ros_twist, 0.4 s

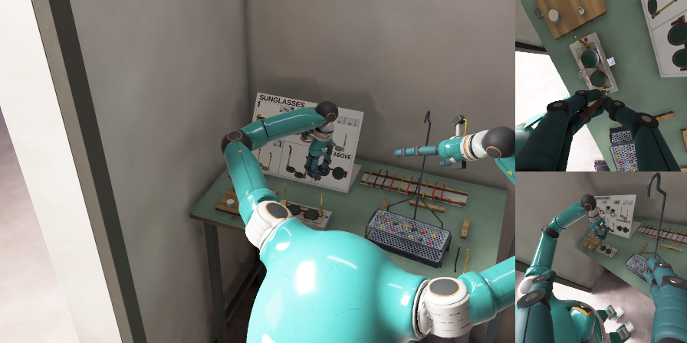R 335 -29 483, 23 78 -58, 78 -51 -37, 126, tips 0 -75 146, 12 74 147, -12 74 147. L 467 357 187, -7 7 -100, 97 -23 -8, 0, tips 0 8 145, 12 -8 147, -12 -3 145. Base. Camera -856 -442 1312, 64 50 -58, 60 -80 -3

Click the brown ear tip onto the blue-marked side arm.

right_twist: {linear: {x: 0.000, y: 0.000, z: 0.000}, angular: {x: 0.00, y: 0.00, z: 0.00}}
right_gripper: {position: 0.126}
right_thumb: {thumb_x: 0.000, thumb_y: 0.000, thumb_z: 0.000}
right_index: {index_x: 0.000, index_y: 0.000, index_z: 0.000}
right_middle: {middle_x: 0.000, middle_y: 0.000, middle_z: 0.000}
left_twist: {linear: {x: -0.013, y: -0.061, z: -0.038}, angular: {x: 0.00, y: 0.01, z: -0.14}}
left_gripper: {position: 0.000}
left_thumb: {thumb_x: 0.000, thumb_y: 0.000, thumb_z: 0.000}
left_index: {index_x: 0.000, index_y: 0.000, index_z: 0.000}
left_middle: {middle_x: 0.000, middle_y: 0.005, middle_z: -0.001}
cmd_vel: {linear: {x: 0.000, y: 0.000}, angular: {z: 0.000}}
